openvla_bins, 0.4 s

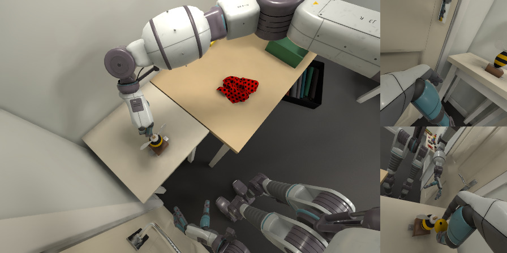R -170 2 669, -15 40 90, 32 88 -34, 19, tips 21 30 153, 23 84 155, 9 55 79. L 9 364 793, -16 -47 87, 97 -21 7, 119, tips 21 14 152, 30 -130 154, 6 -130 154. Base. Camera 1611, 2 -36 -93

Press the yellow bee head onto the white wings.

133 133 127 129 128 128 9 128 128 128 128 128 128 128 128 128 128 128 128 128 128 128 255 128 128 128 128 128 128 128 128 128 128 128 128
